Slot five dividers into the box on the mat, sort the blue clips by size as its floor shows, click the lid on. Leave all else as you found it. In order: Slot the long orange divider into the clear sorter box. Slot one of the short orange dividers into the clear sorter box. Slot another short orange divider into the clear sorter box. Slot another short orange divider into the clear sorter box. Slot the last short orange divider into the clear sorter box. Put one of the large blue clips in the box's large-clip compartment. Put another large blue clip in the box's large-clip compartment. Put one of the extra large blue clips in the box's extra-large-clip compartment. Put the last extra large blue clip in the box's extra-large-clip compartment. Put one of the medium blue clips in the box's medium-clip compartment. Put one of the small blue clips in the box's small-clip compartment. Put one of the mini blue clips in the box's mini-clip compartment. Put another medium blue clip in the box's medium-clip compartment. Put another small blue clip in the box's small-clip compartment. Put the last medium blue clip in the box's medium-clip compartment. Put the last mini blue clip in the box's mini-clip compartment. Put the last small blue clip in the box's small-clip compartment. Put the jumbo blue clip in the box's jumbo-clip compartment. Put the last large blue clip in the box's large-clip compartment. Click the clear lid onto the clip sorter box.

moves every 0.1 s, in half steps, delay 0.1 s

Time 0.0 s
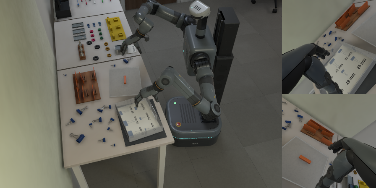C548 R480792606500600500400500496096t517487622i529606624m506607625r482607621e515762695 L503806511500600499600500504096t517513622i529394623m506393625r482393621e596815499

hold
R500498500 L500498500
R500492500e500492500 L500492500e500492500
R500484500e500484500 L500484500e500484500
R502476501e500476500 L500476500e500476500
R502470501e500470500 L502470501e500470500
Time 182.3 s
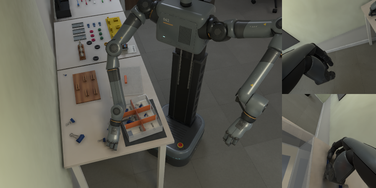C548 R454847463479598498490496401003t517532607i525559608m506544574r487540567e458748560 L604782429500600500574500568015t517469623i525437625m506437625r487459567e656683507

R501482503m500500497r500500497e483478499
R499466502i500497499m500500497r500500497
R500454500t500502500m500500497r500500497
R505442502501502498500i500498500m500500497
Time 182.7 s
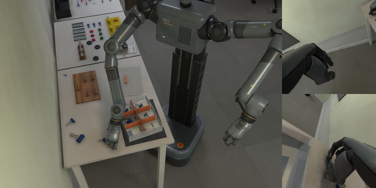C548 R454842463479598498490496401002t517532607i525558608m506544570r487540562e454742560 L604782428500600500574500568015t517469623i525437625m506437625r487459567e656683507

R515436507501506498500r500501498
R539446520502514496500r500501499e474458508
R567464537503524493500r500501500e483474508
R587480546504532491500t501503499i500497499e495496506
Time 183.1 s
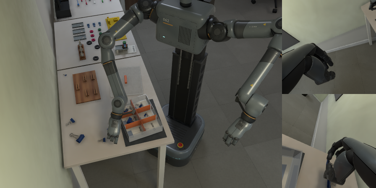C548 R459831465481598499485496401002t517532607i525557608m506544568r487541560e449735562 L603782429500600500574500568015t517469623i525437625m506437625r487459567e656683507

R596492550503536488500e504512502
R600500552503538488500t501504499r500500499
R601502554503538488500t501505498i500496498m500500499
R601500554501538487500m500500498r500501498
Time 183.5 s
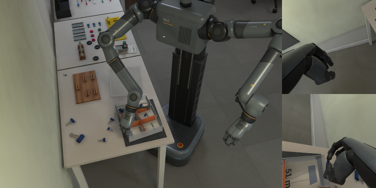C548 R478829477489599505460501408002t517532608i525557609m506544568r487541560e449737563 L604782429500600500573500568015t517469623i525437625m506437625r487459567e656683507

R599500554500536489500e527538493
R592500548500534489500e531536490
R581502543500530491500e532536493
R560500532501522494500
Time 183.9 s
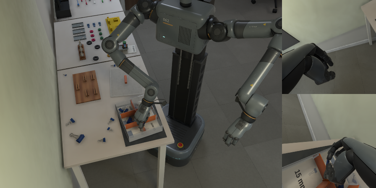C548 R502828489501600507435506425002t517532608i525557609m506544566r487542559e456747562 L604782429500600500574500568015t517469623i525437625m506437625r487459567e656683507

R538500522500514496500t501504498
R519500511t501503499i500498499m500500501
R505500502501502498500r500499501
R500500500m500500502r500499502
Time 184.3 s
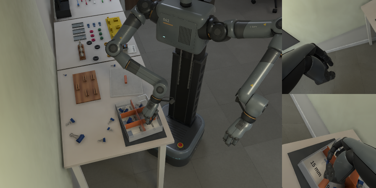C548 R509828493504600507428507431002t517532608i525557609m506544566r487542558e458750562 L604782429500600500574500568015t517469623i525437625m506437625r487459567e656683507

hold
hold
hold
R500520500
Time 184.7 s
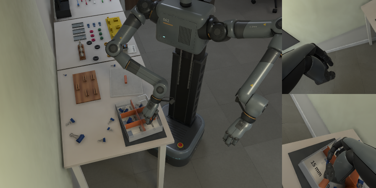C548 R510829493504600507428508431002t517532608i525557609m506544568r487541560e458750562 L604782428500600500574500568015t517469623i525437625m506437625r487459567e656683507

R503542499502500501500
R503558499
R503562499e523520497
R502552501e519514498
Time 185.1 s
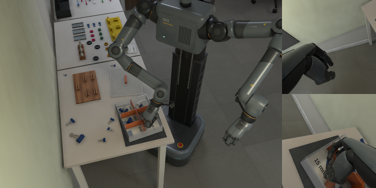C548 R510840493504600508428509431002t517532608i525557609m506544568r487541560e463754561 L604782428500600500574500568015t517469623i525437625m506437625r487459567e656683507

R499536502
R499520502
hold
hold
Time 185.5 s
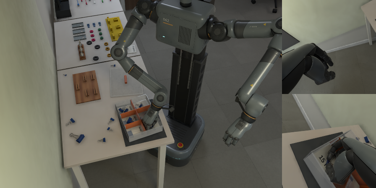C548 R510845493504600508428509431002t517532608i525557609m506544568r487541560e465756562 L603782429500600500574500568015t517469623i525437625m506437625r487459567e656683507

hold
Rt500502499i500499499
Rt500499500i500499500
Ri500501500
Rt500498500i500502500
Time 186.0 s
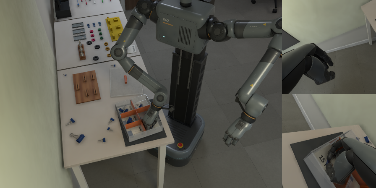C548 R510845493504600508428509431002t517532608i525557609m506544568r487541560e465756562 L603782428500600500574500568015t517469623i525437625m506437625r487459567e656683507

Rt500497500i500503500
Rt500496500i500504500
Rt500495500
Rt501495500
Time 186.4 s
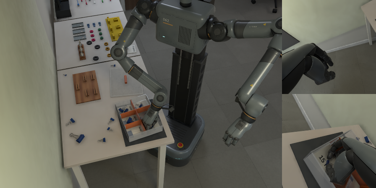C548 R510845493504600508428509431007t517529608i525561609m506544568r487541560e465756562 L603782428500600500574500568015t517469623i525437625m506437625r487459567e656683507

R502492501
R502480501
R500462500499500502500
R498448499t500501500i500501500m500500502r500500502
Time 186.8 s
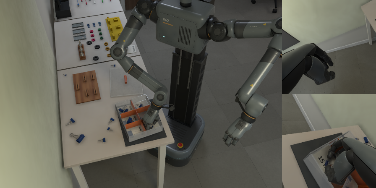C548 R510841493504600508428508431011t518526608i525562609m506544568r487541560e463755562 L604782428500600500574500568015t517469623i525437625m506437625r487459567e656683507

R495438498t500503500m500500504r500499504e475472497
R488434497500496500500m500500505r500499505e469466497
R465446491500488500500m500500505e459460508
R428468479497478501500r500500502e449454521
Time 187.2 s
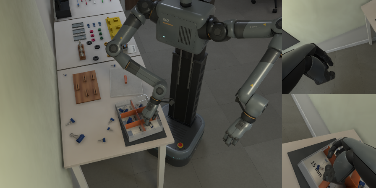C548 R506828492503600508431508428008t518528608i525563609m506544573r487540565e456748562 L604782429500600500573500568015t517469623i525437625m506437625r487459567e656683507

R403486471497468501500r500500501e445448530
R392496471497464501500r500500501e449450534
R389500469496464500500e456454535
R389502469496464500500e464458532
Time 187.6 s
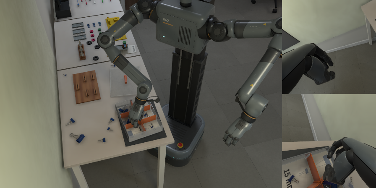C548 R487826486501600506448506415008t518529608i525563609m506544574r487540566e448740567 L603782429500600500574500568015t517469623i525437625m506437625r487459567e656683507

R391500470496464500500e471460524
R391498468496466500500
R391500470496466500500
R392502471496464500500
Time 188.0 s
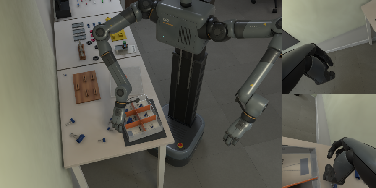C548 R460826478500600503476503403008t518529608i525563609m506544574r487540566e440729573 L604782429500600500574500568015t517469623i525437625m506437625r487459567e656683507

R403508471496468498500
R419522476496474498500
R440528482498480499500
R459526488498486499500
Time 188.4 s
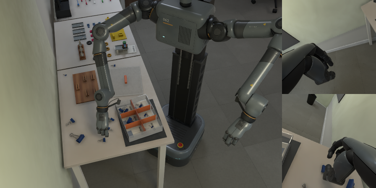C548 R444829474500600501494501400008t518529608i525563609m506544574r487540566e441726569 L603782429500600500574500568015t517469623i525437625m506437625r487459567e656683507

R477516492497492501500
hold
R499502502500500500500
hold
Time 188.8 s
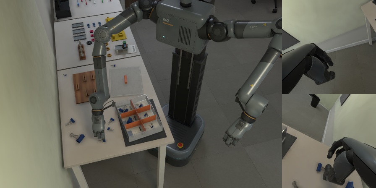C548 R439832472500600500500500400008t518529608i525563609m506544574r487540566e444727564 L604782429500600500574500568015t517469623i525437625m506437625r487459567e656683507

hold
R501512498t500494500i501506500
R500524500t500492500i501509500
R500530500
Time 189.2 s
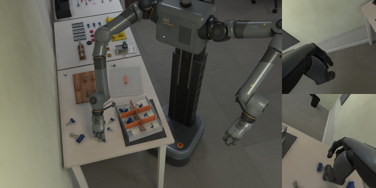C548 R439835472500600500500500400014t518525608i526568609m506544574r487540566e445729564 L604782428500600500574500568015t517469623i525437625m506437625r487459567e656683507

R498530499
R498532499
R500534500
R500534500
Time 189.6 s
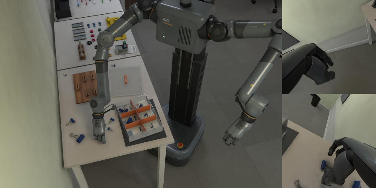C548 R439842472500600500500500400020t518521608i526572609m506544574r487540566e449735562 L604782429500600500574500568015t517469623i525437625m506437625r487459567e656683507

R500532500
R500524500
R500518500
R500508500
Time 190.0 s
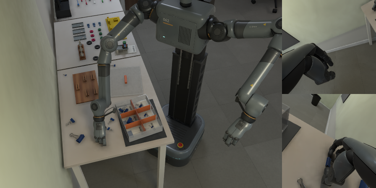C548 R439847472500600500500500400020t518521607i526571609m506544574r487540566e452740560 L604782429500600500574500568015t517469623i525437625m506437625r487459567e656683507

R499504502
Rt499499500
hold
Rt500502501i500498501
Rt500505501i500496501
hold
Rt500504500i500495500
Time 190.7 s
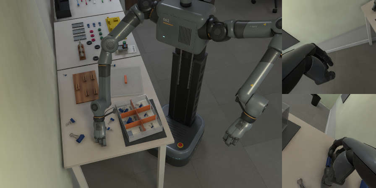C548 R439847472500600500500500400017t517523608i526569609m506544574r487540566e452740560 L604782429500600500574500568015t517469623i525437625m506437625r487459567e656683507

Ri500495500
Ri500495500
Rt500502500i500495500
Rt500499500i500499500
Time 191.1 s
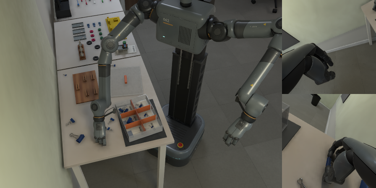C548 R439847472500600500500500400012t518526607i526564609m506544574r487540566e452740560 L604782429500600500574500568015t517469623i525437625m506437625r487459567e656683507

Rt500502499i500498499m500500498r500500498
Rm500500497r500500497
R499502502t500504499i500497499
R499494502i500496499m500500497r500500497
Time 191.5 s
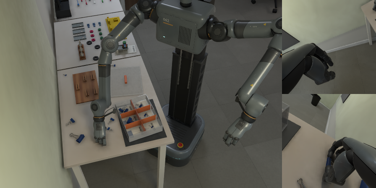C548 R439847472500600500500500400011t517526607i525563608m506544573r487540565e453740560 L604782429500600500574500568015t517469623i525437625m506437625r487459567e656683507

R500480500m500500497r500500497
R500460500
R502446501m500500497r500500497
R507438510500504500500
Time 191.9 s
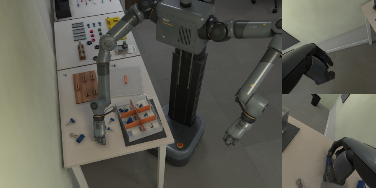C548 R439843472500600500500500400010t517527607i525563609m506544569r487540561e449737562 L603782428500600500574500568015t517469623i525437625m506437625r487459567e656683507

R519436522500508500500m500500497r500501498
R540452547500514500500e459480571
R561470569500520500500e467504588
R572484583499526502500e478522593
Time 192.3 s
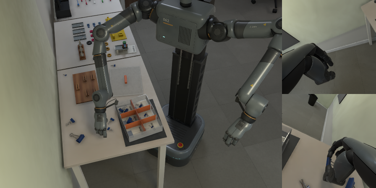C548 R444831477499600500493500400010t517528607i525564609m506544566r487541559e440729573 L604782428500600500574500568015t517469623i525437625m506437625r487459567e656683507

R578494590501528503500e488528585
R581500592500530500500e496530571
R583502593500530500500e501528560
R583504593501530503500e506530549
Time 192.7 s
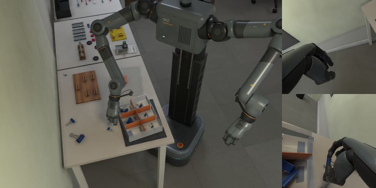C548 R462828498498600500470499404010t517528607i525564609m506544566r487541559e437736594 L604782429500600500574500568015t517469623i525437625m506437625r487459567e656683507

R582504594501530503500e512534541
R584504595502530501500e517538536
R584506595502530501500e522542530
R579506588502528501500e524546524
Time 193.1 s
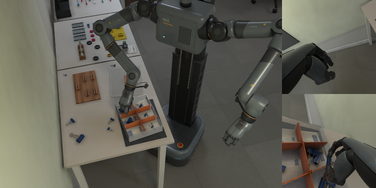C548 R479828518496600500450498413010t517528607i525564609m506544566r487541559e440743603 L603782429500600500574500568015t517469623i525437625m506437625r487459567e656683507

R572504579502526501500e526546521
R554504560502518501500
R535502538502512501500
R516502518
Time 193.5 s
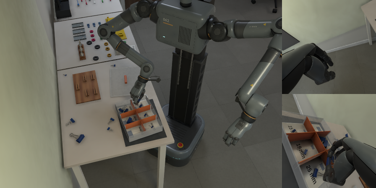C548 R492828533495600501437498423010t517528607i525564609m506544566r487541559e445751607 L604782429500600500574500568015t517469623i525437625m506437625r487459567e656683507

R506502507
hold
hold
R499518497
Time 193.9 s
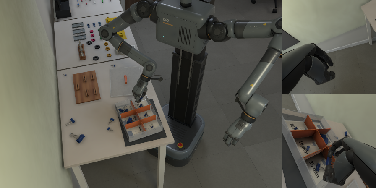C548 R493828535495600502435498424010t517528607i525564609m506544566r487541559e445752607 L604782428500600500574500568015t517469623i525437625m506437625r487459567e656683507

R498536495499500502500
R499550497e513518491
R500556500e514518489
R500548500
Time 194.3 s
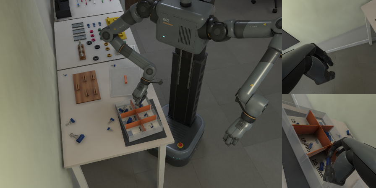C548 R493838534494600502435497424010t517528607i525564609m506544566r487541559e448755605 L604782429500600500574500568015t517469623i525437625m506437625r487459567e656683507

R500534500
R499516502
hold
hold
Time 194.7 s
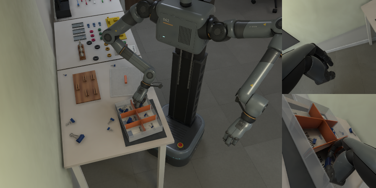C548 R493843534494600502435498424010t517528607i525564609m506544566r487541559e449757605 L604782429500600500574500568015t517469623i525437625m506437625r487459567e656683507

Rt501501500i500498499
Rt499500500i500499500
Rt500499500i500501500
Rt500498500i500502500
Rt500497500i500502500
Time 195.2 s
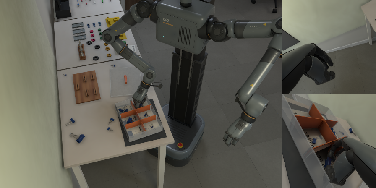C548 R493843534494600502435498424011t516527608i526564609m506544566r487541559e449757605 L604782429500600500574500568015t517469623i525437625m506437625r487459567e656683507

Rt500497500i500503500
Rt500497500
Rt501498500
R500494500t501498500
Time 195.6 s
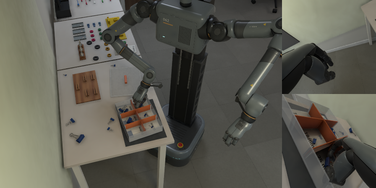C548 R493843534494600502435498424016t516523607i526568609m506544566r487541559e449757605 L604782429500600500574500568015t517469623i525437625m506437625r487459567e656683507

R500480500
R500462500t500501500i500501500m500500502r500500502
R500444500m500500505r500499504e483478503
R490436493m500500506r500499505e479472502
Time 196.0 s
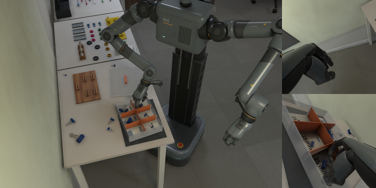C548 R493835534494600501435497424017t517523608i526569609m506544568r487541561e447754606 L604782429500600500574500568015t517469623i525437625m506437625r487459567e656683507

R478436481t500501500m500500506r500499505e476466500
R459448464501500498500m500500504r500500504e476462496
R438466448m500500503e475460491
R421482436499500497500e477462487
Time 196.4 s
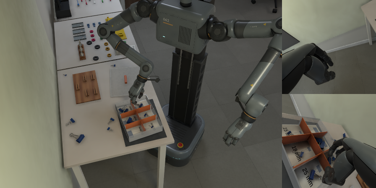C548 R485824527495600502435498424016t517524608i526569609m506544574r487540566e442746605 L604782429500600500574500568015t517469623i525437625m506437625r487459567e656683507

R412492427499502497500e481468483
R409498426499502497500e486472478
R407498425499500497500e487472475
R409502426499500497500e491480472
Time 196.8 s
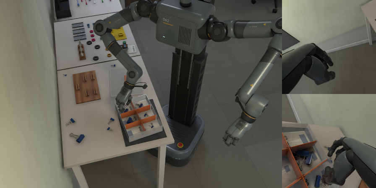C548 R465823511498600501435500424016t517524608i526569609m506544575r487541566e438740600 L604782429500600500574500568015t517469623i525437625m506437625r487459567e656683507

R412506427497502497500e497490468
R421516436e502500466
R434530446e509510467
R452538461498500499500
